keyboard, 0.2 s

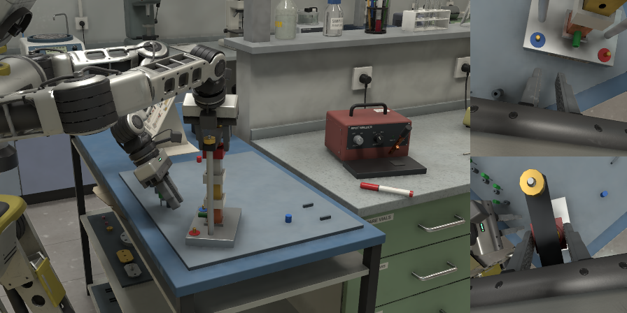R -45 384 1127, 5 92 38, 99 0 -12, 44. L -140 544 1174, 51 86 -8, -14 -1 -99, 22. Base. Camera 607, 0 34 94, 100 0 0

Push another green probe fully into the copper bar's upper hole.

R> x9 L> a10 r7 w25 i1 j8
